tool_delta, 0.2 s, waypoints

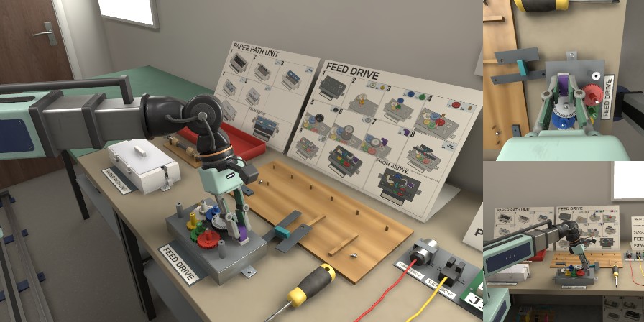R -24 443 514, 23 94 -26, -77 1 -63, 15. Base. Camera 512, -2 50 87, 100 4 0

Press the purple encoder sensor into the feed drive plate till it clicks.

R497500509500499500485 B500500500
